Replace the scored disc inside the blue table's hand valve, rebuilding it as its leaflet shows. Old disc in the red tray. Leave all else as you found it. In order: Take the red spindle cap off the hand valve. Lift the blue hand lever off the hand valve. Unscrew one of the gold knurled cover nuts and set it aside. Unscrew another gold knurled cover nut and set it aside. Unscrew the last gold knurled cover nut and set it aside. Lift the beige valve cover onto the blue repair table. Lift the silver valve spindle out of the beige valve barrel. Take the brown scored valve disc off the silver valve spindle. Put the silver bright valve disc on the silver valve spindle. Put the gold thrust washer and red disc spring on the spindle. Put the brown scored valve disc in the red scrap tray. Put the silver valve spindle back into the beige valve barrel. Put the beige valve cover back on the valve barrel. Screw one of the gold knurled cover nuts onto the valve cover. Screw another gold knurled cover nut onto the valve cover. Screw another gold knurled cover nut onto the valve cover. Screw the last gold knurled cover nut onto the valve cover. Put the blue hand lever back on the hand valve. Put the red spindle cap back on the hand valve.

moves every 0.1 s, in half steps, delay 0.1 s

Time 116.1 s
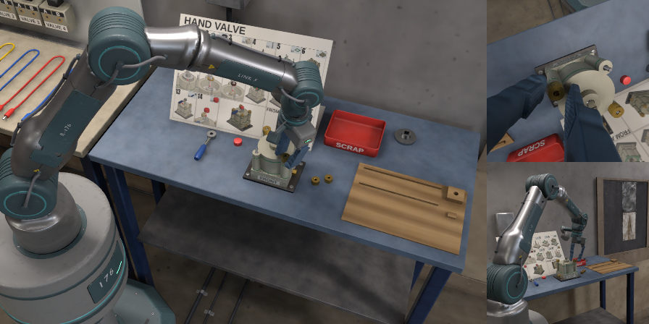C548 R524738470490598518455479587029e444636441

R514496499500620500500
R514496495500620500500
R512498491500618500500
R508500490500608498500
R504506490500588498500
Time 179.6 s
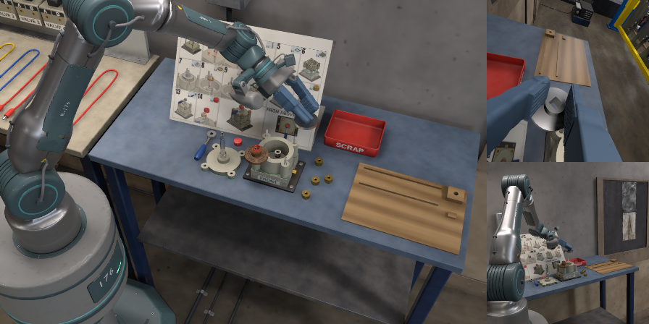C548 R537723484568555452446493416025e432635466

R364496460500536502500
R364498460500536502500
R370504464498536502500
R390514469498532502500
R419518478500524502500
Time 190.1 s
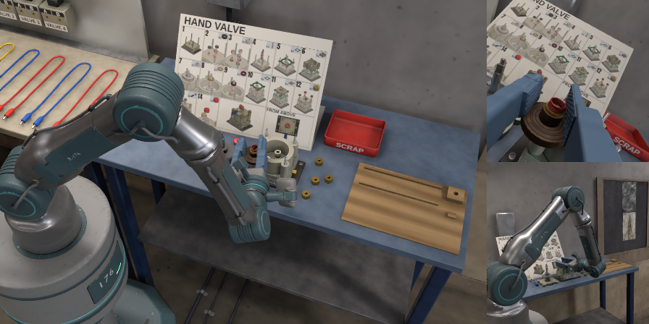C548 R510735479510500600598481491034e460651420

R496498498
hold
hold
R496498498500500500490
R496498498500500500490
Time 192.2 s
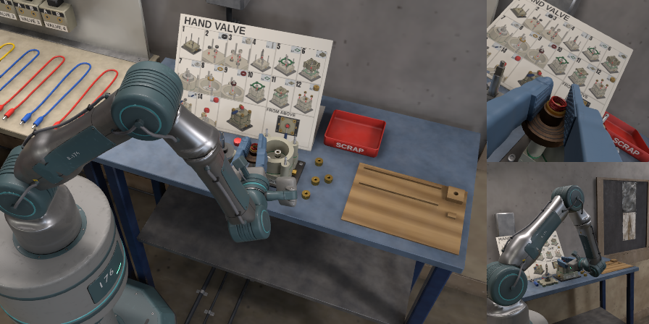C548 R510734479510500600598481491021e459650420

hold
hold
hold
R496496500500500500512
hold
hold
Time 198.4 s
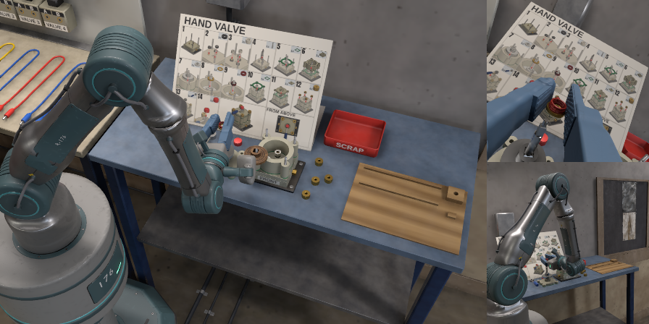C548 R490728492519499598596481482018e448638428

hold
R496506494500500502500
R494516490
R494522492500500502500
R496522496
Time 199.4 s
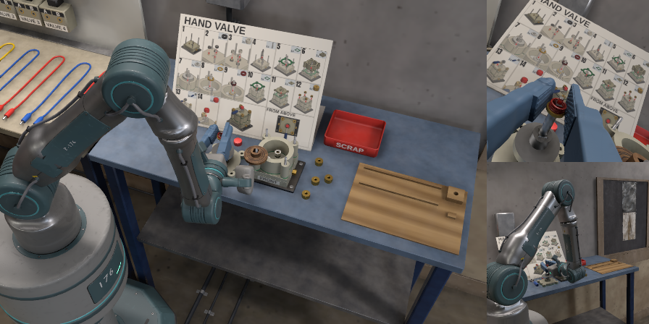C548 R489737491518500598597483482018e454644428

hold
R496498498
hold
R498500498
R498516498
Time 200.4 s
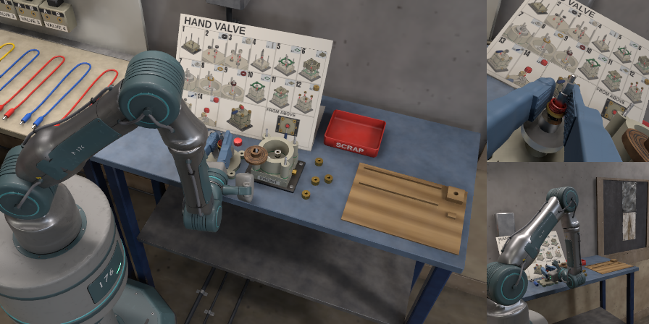C548 R489744491518500598597483482018e460651427

hold
hold
R498498498500500500520
hold
hold
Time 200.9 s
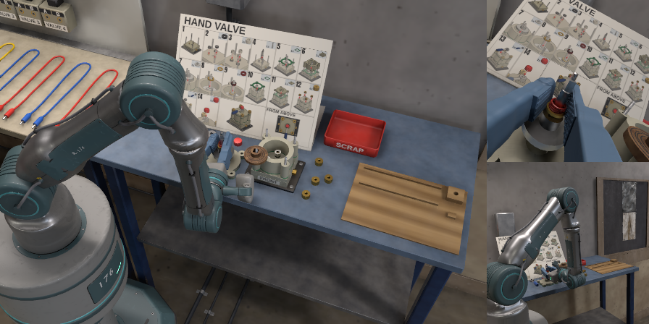C548 R489744491518500598597483482019e460651427

hold
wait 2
R498496496
R500492492
R501490482
R497488470
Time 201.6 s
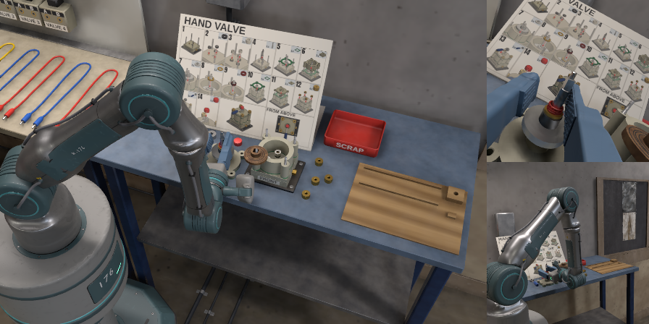C548 R489744491518500598597483482038e460650427

R492484454
R487478441
R487468441
R488454453
R493452472494492500500
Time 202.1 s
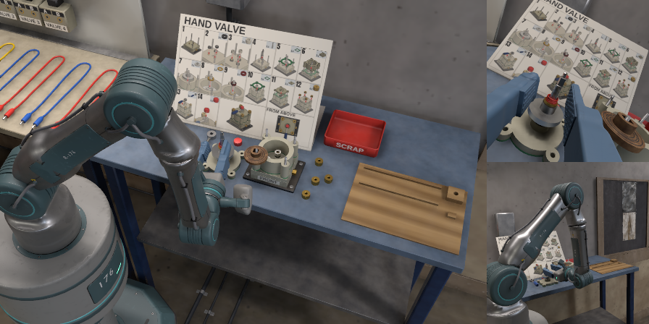C548 R488740479518500598597483482038e456647418

R500466490484478503500
R508480500474468503500
R512488501470462501500
R514490499468460498500
R516490499468458496500
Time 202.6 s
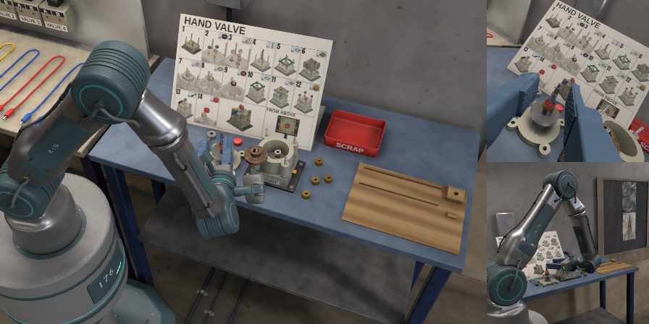C548 R489732475498516599598483505038e446638418

R516490501468458494500
R516492501468458492500
R516494501469458487500
R518494501469456483500
R518494503471456481500
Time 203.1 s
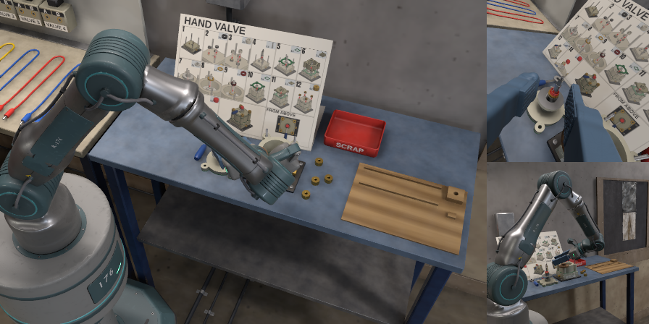C548 R494730475465544583587484546038e446637425

R516494503471454477500
R516494503473454475500
R516492505475452471500
R516492505476450467500
R516492505480446463500
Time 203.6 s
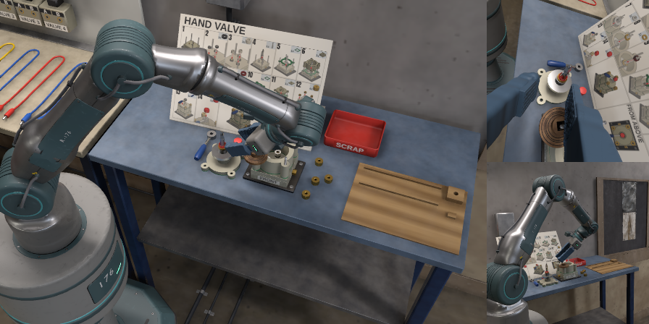C548 R499729476449571549557485581038e448639436

R514492503484444459500
R514494503488442457500
R512494503492440452500
R512494503498436450500
R512496503505434448500
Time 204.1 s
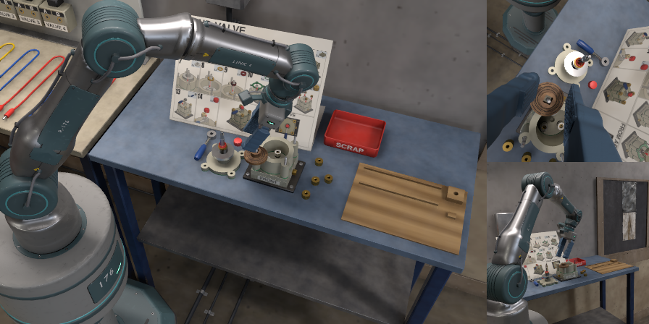C548 R504728478464592514502486599038e441634445

R510498502513432445500
R506502500519430447500
R502504496528430451500
R500508496530436459500
R496510494530444466500
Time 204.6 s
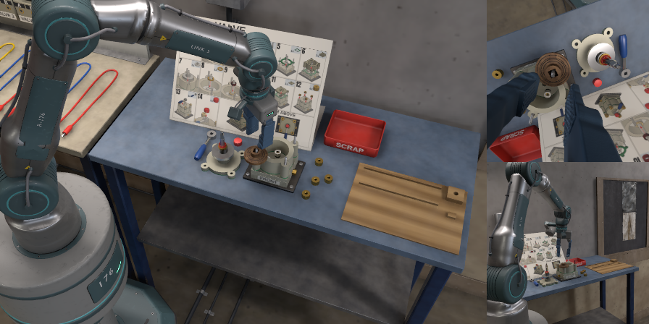C548 R507729478502599517438488577038e423624442

R494508496523460479500
R496502496512482489500
hold
hold
hold
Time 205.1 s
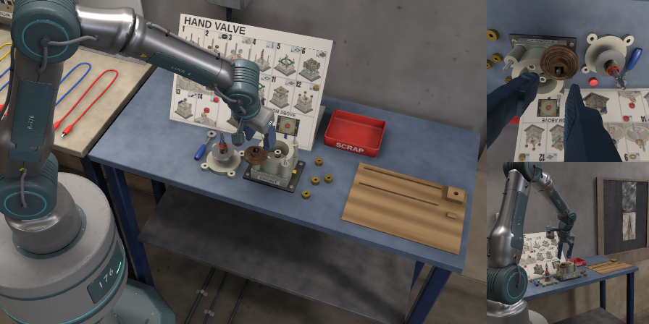C548 R506731478511593534416490554038e419622437

R498522498
R498544498
R500546498
R500528498
R498510496
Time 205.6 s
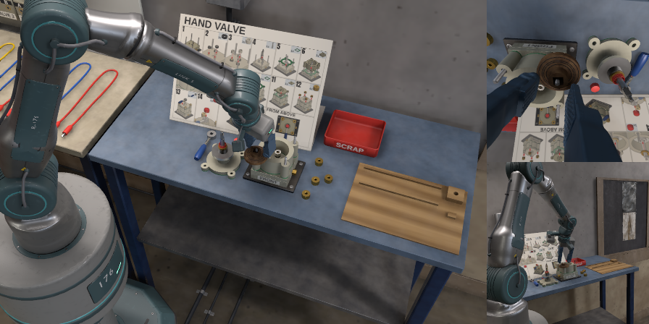C548 R506738477510593534417489554038e422624438

R500500496
hold
hold
hold
R498498500500500500477
hold
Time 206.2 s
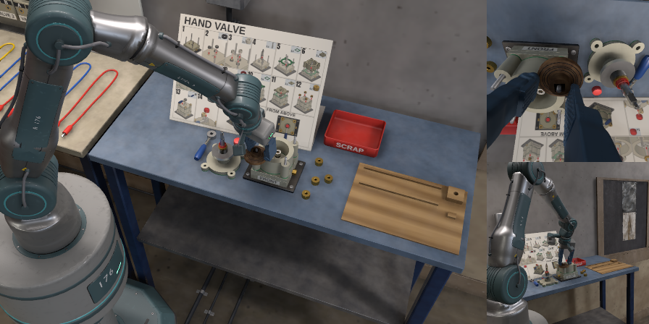C548 R507740477510593534417490554038e424624438

hold
hold
hold
hold
R498494498
R498488498
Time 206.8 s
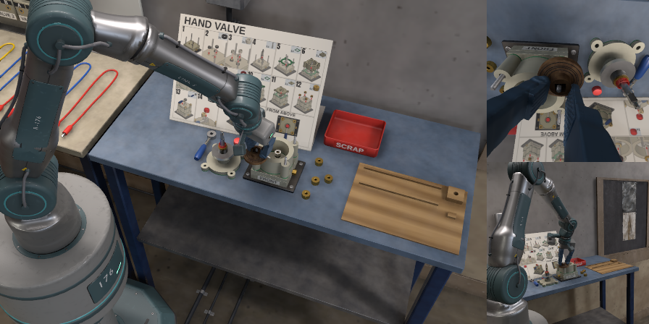C548 R507740477510593534417489554025e424624438

R498478498
R496462498
R496448498
R496440498
R504442502
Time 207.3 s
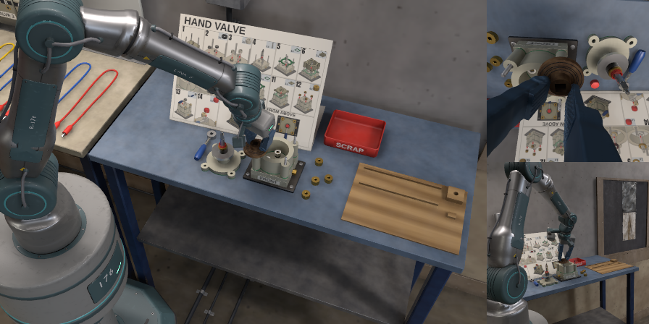C548 R507732477510593534417489554025e420623437

R533454516
R566470535500502500500
R592486548500504500500
R605494553
R607500555502504498500
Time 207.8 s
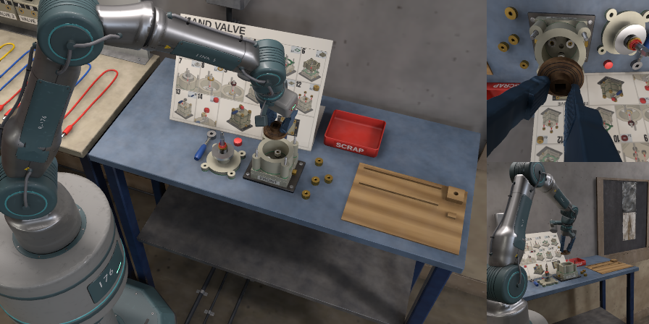C548 R522724485510594533418489556025e427626440

R607504555502506498500
R607510555
R607514555500504498500
R605522555500506498500
R601530551502506496500
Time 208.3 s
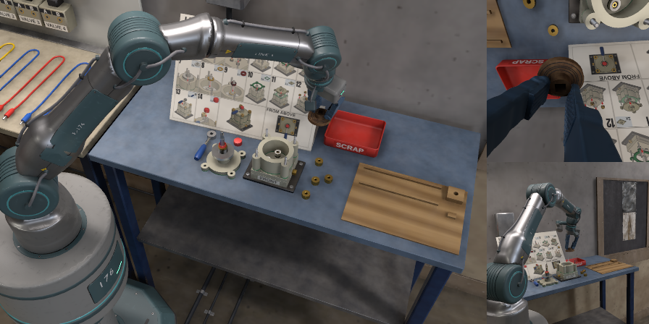C548 R550727500511594533420489559025e451644450

R590542546502504496500
R580552542502504496500
R562564533502504498500
R539572520502504498500
R518552507
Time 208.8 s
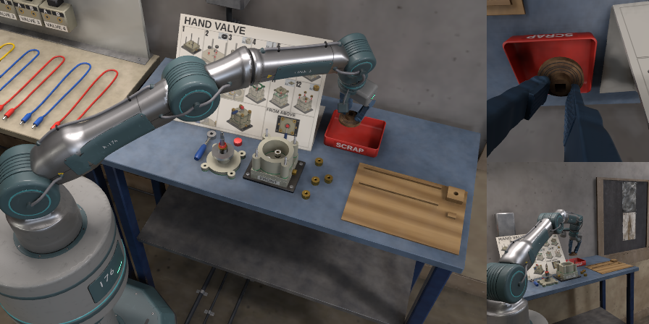C548 R571742511512594532422489562025e472676459

hold
R496496496
hold
R496498498
hold
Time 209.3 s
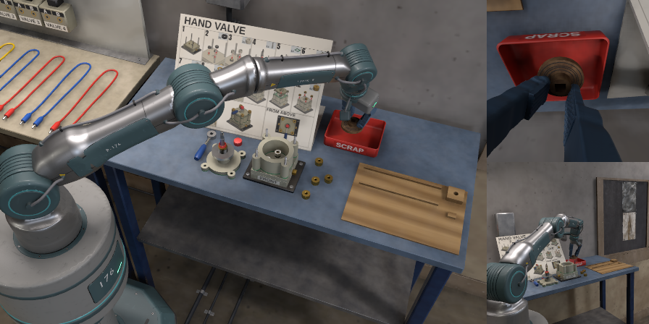C548 R573747512514593533422489562025e474682459

R496506498
R494532498
R494556498
R496554498
R498536498
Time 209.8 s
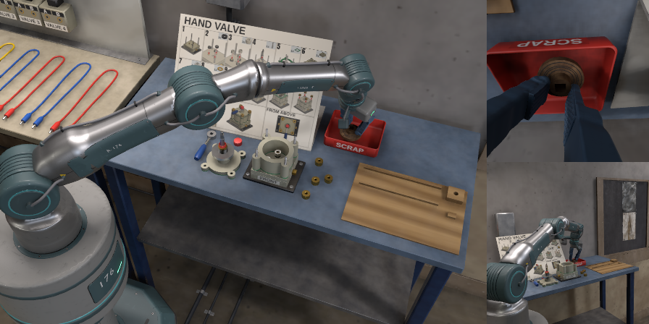C548 R573756512513593533422489562025e474683460

R496520498
R494512498
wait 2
R496500498
R496504498
hold
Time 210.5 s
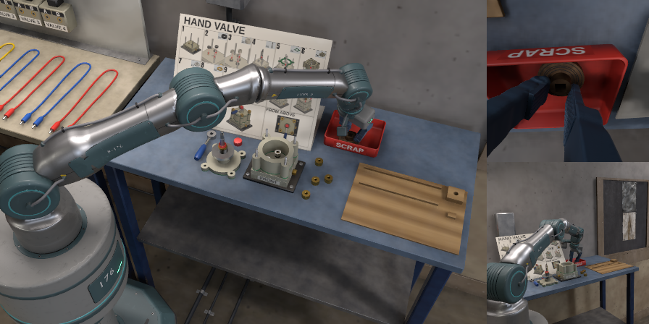C548 R573760512513593533422489562024e475684460

hold
R496504498500500500510
R496504498500500500509
hold
hold
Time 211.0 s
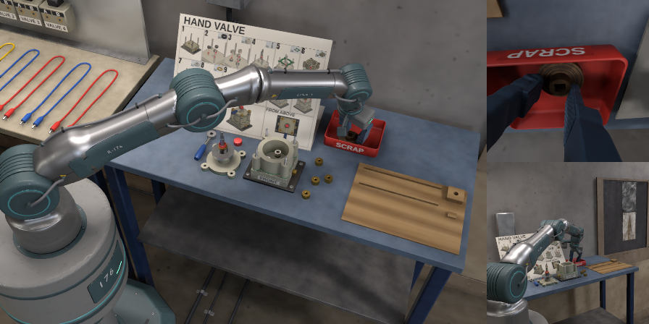C548 R573761512513593533422489562034e475685460

R496496500
R494484500
R494460500
R494434498
R484418495498496500500
R465410490494486500500
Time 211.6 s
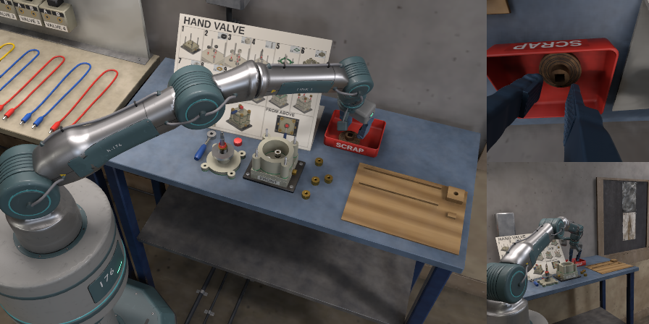C548 R572754512513593533422489562034e474682460

R437416481490478502500
R409430472488476505500
R388448467486474505500
R380462464486474503500
R376472464486474503500
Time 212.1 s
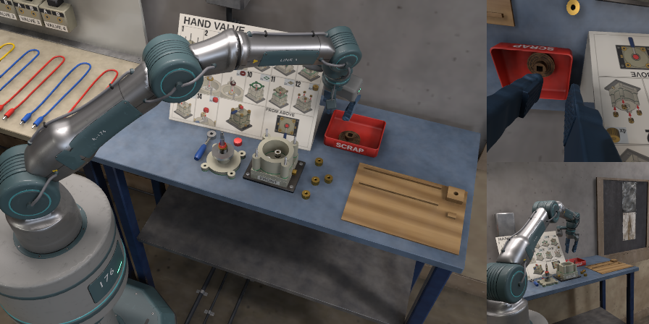C548 R555735507507596527413492548034e462659457

R376478464486474505500
R376482464484472505500
R374488464484472503500
R372490464486474501500
R372492462486474501500
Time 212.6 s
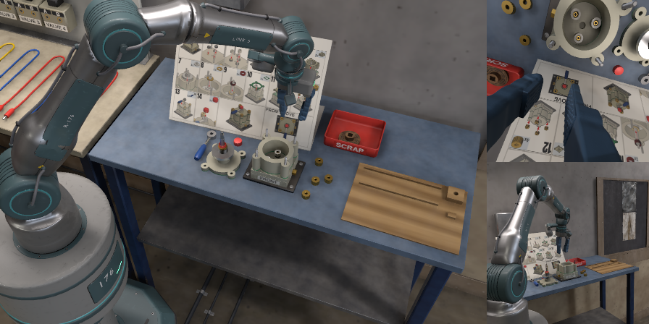C548 R524730498501599516404496527034e440635452

R374494462486474501500
R374496464484474501500
R380502468486476501500
R399512473488480499500
R429516479492486500500
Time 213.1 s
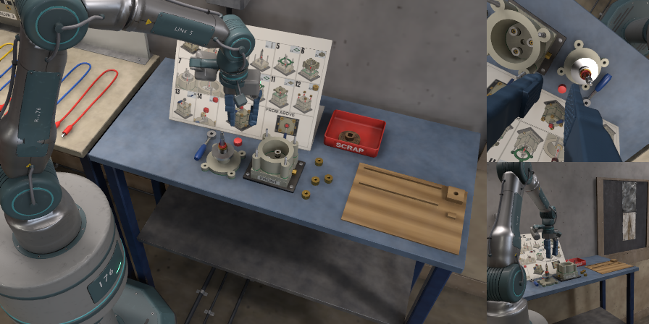C548 R492729488500600504400500505034e416622446

R465508490496492502500
R492502496498498502500
R500498500
hold
R498522500500500500492
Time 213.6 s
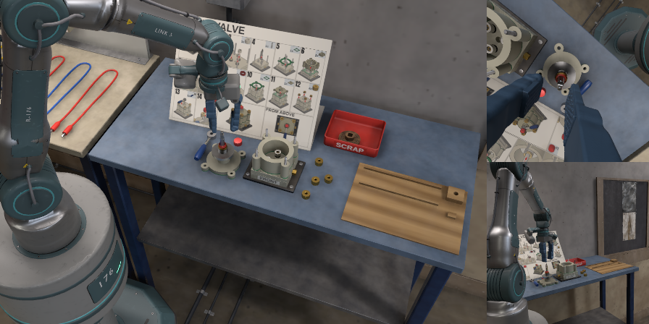C548 R483732486500600500400500498034e411620445

R504566502
R506582504
R502558502
R498522500
R500504498
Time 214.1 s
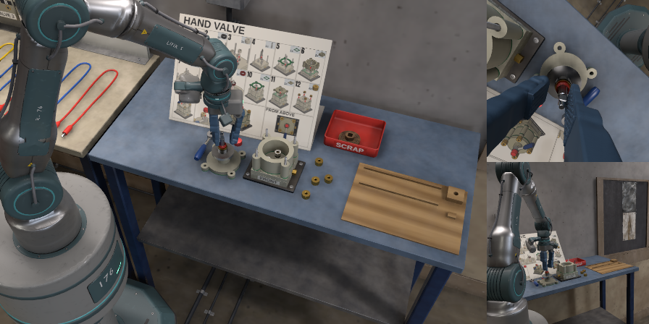C548 R484745486499600500400499498026e418623449

hold
hold
hold
R498496500500500500474
hold
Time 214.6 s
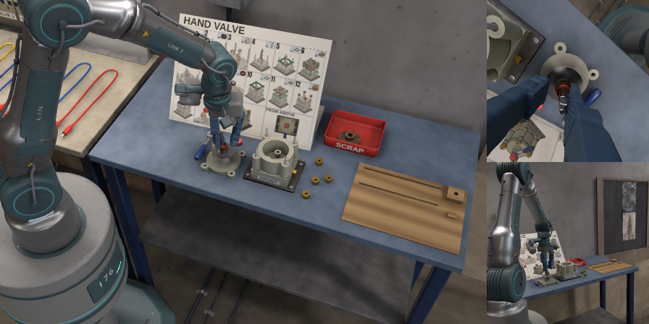C548 R485746486500600500400500498026e418624449

hold
hold
hold
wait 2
R498492498
R498484498
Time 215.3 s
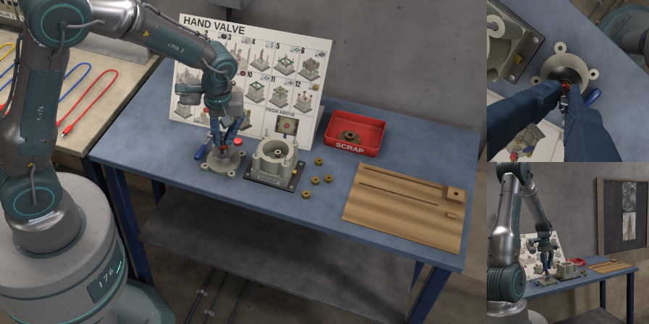C548 R485746486499600500400499498010e419624449

R498468498
R500454498500502498500
R510428498500510500500
R526410493500518500500
R557410485500524500500
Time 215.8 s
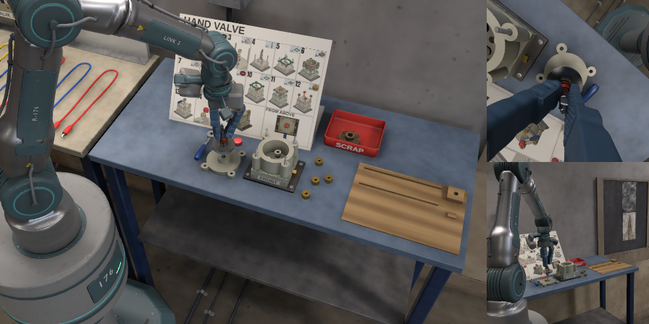C548 R486737486500600500400500501010e415622447

R585428478500528500500
R607452475500530500500
R611474473500528498500
R597494475500524498500
R575508480500520498500
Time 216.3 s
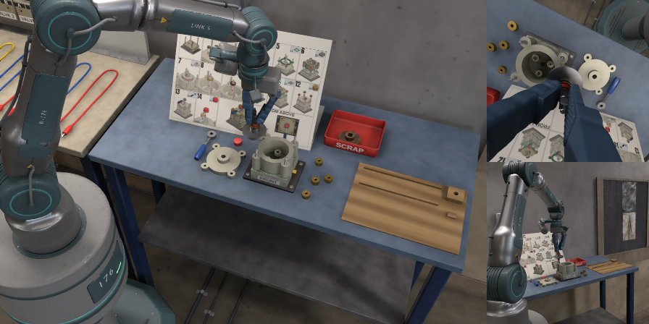C548 R509722481499600500403499526010e425626446

R542510490500512498500
R512502495
hold
R494494498500500498500
R498502500
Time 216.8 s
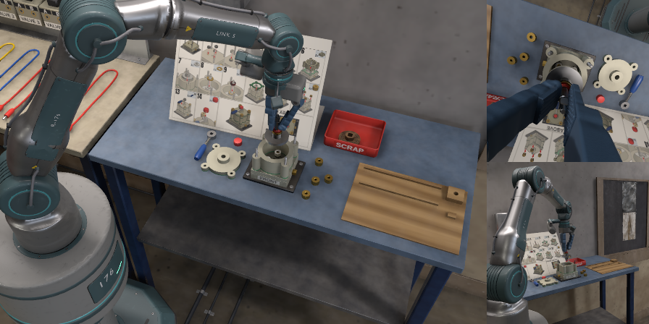C548 R519723479500600500406499535010e433630447

R498524500500502502500
R496546502
R496552500500502502500
R496540500
R496532498
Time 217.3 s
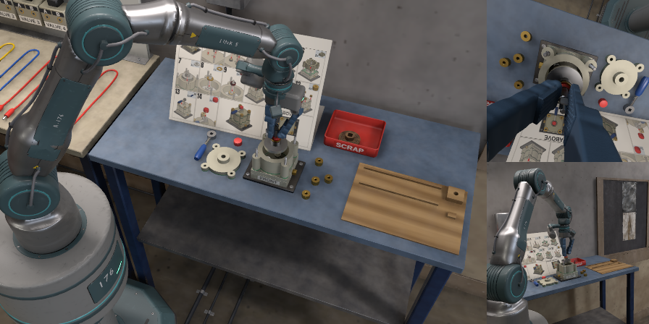C548 R519732479498600500407498536010e436632448

R498528498
R498522498
R496514498
R496504498
hold
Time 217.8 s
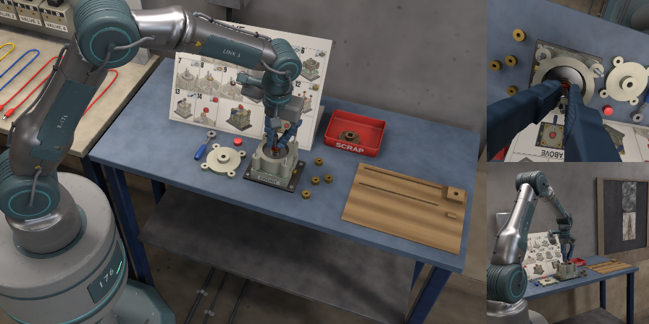C548 R519740479498600500407498536010e438634449

hold
R500494498502500508500
R500492498505500514500
R502494498504500510500
R498498498
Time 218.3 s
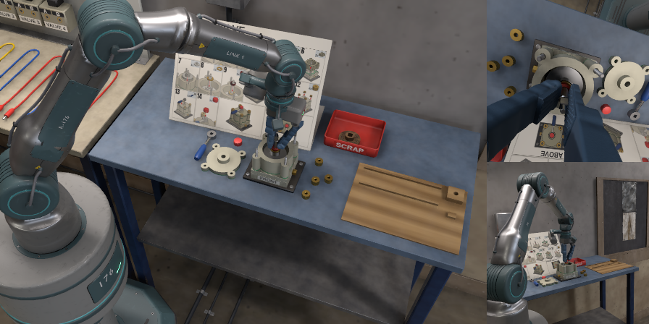C548 R519739479493600502407493536010e441636449

R498498498
R500496498
R504496498
R504498498
R498498498500500496500
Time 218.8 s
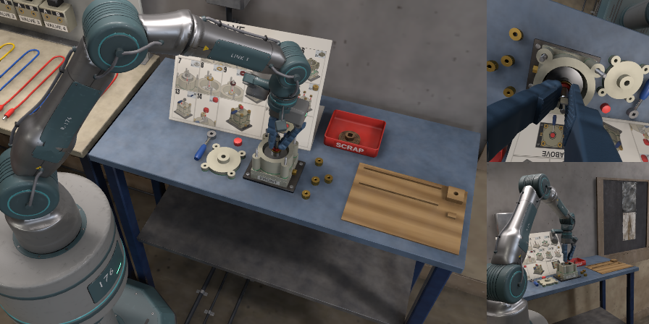C548 R520740479492600503407491536010e442636449

R492498500498500492500
R490496500496500490500
R490496500496500492500
hold
R494496500500500498500
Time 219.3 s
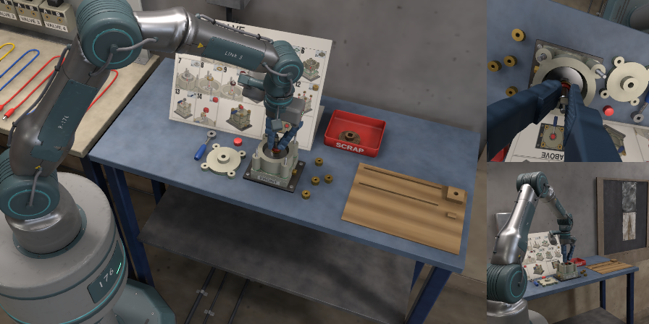C548 R519740479498600501407498536010e439634449

hold
hold
R496502500
R496510500
R496510498
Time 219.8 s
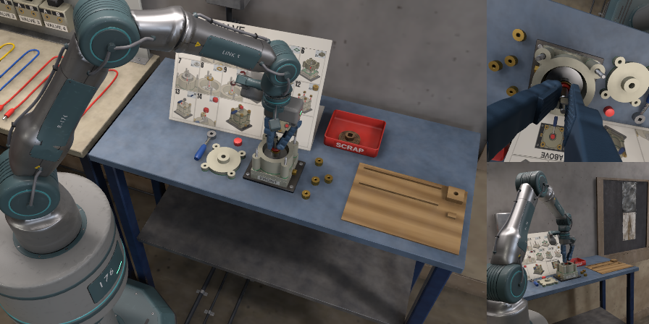C548 R519741479499600500407499536010e439634449

hold
hold
R496498498500500502533
hold
hold
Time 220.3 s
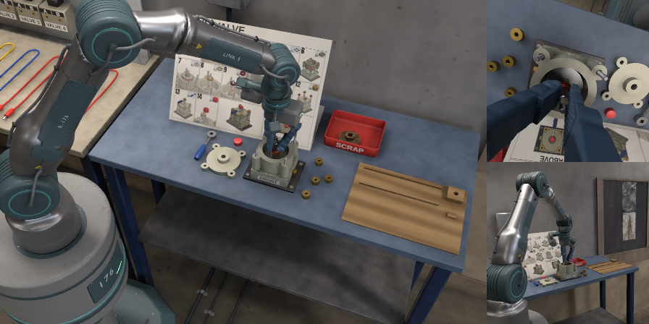C548 R519742479499600500407499536013e439634449

hold
R498496500
R496484500
R494468500
R494444500
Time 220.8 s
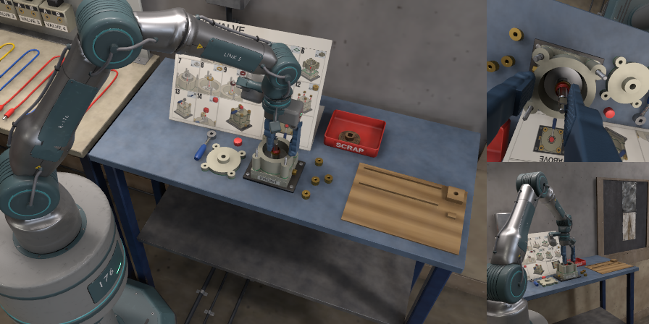C548 R519742479498600500407498536043e439634449

R492430500
R466440506
R437464513502500502500
R413488520502500504500
R401504521502498506500
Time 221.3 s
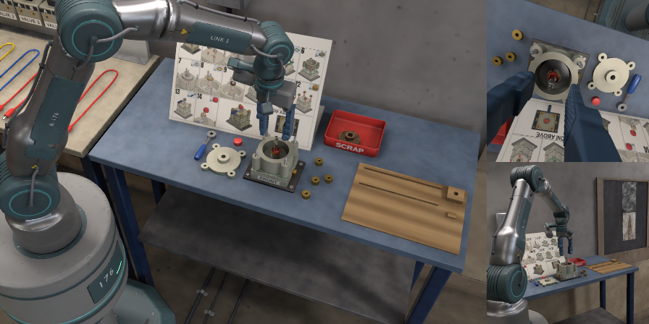C548 R512729481498600501407498536043e430629448

R399522523
R403536521502498504500
R417554518502500506500
R435570515
R458576510500500504500
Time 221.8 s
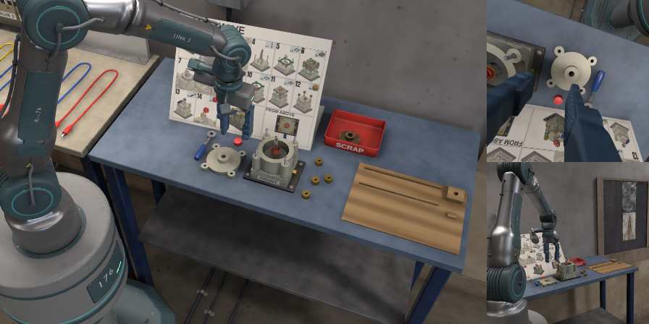C548 R488736486495600502407494535043e418623447

R476568503502498504500
R490538500
R494512498
hold
hold
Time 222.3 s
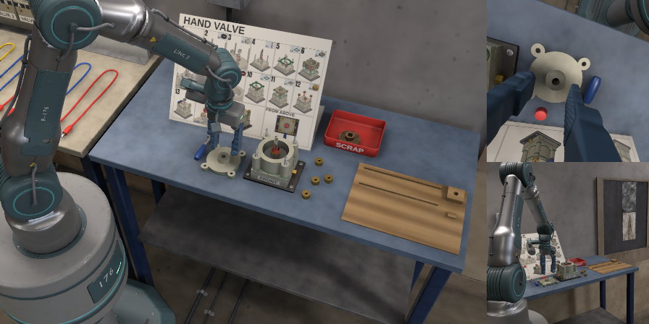C548 R482750488492600503406491534043e422625450

R496528500
R496556500
R496556498
R498532498
R500510498
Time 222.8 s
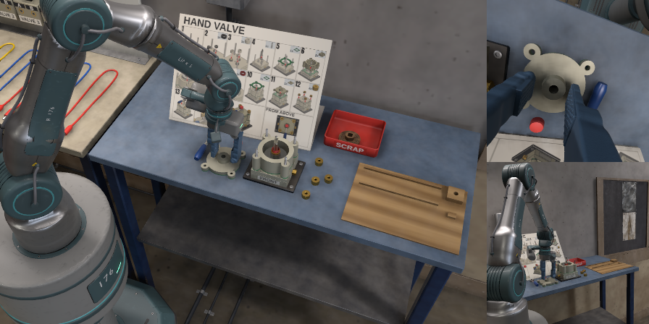C548 R482759488491600503406491534043e427628453

R502502498
hold
hold
R498496498
hold
hold
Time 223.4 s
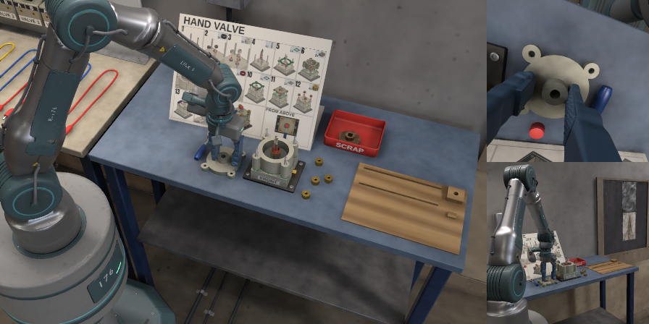C548 R482761487492600503406491534043e428629453

hold
R498498500500500500477
hold
hold
hold
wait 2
